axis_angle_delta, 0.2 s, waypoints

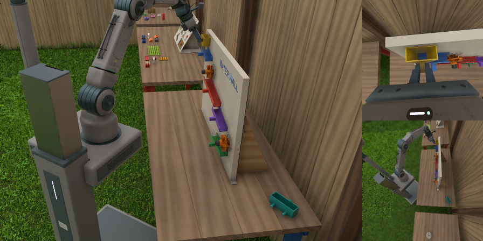R 709 -105 463, 32 -40 -86, -78 -62 0, 13. Base. Camera -760 -835 967, 75 42 -52, 50 -87 2

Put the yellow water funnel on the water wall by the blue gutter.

position: 0.1 -0.2 0.0; rotation: -0.62 -0.78 -0.11 0.1; gripper: 0.0
base: 0.0 0.0 0.0
